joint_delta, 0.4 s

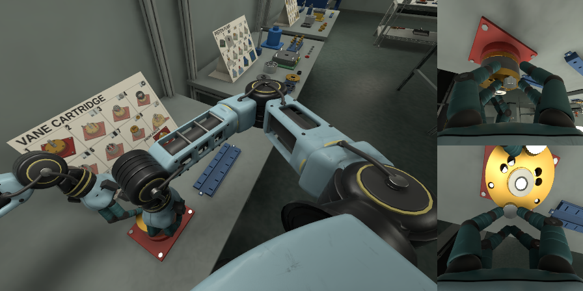R joints 82 26 -90 127 -98 92 -32, 301 -27 114, 0 0 -100, 68 -73 0, 17, tips 19 -16 130, 19 17 130, -19 6 130, -19 -4 131. L joints 80 39 -90 104 -75 71 29, 403 37 105, -23 -40 -89, 86 -52 1, 29, tips 19 22 131, 19 -23 131, -19 -22 131, -19 22 131. Torso joints 678. Base. Camera 117 -45 574, 53 -38 -76, -58 -81 0

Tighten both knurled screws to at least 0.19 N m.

R501498500499500501502485t500523489i499464478m500467475r500534473 L498519498525489476558501t500500500i500500500 B500500500
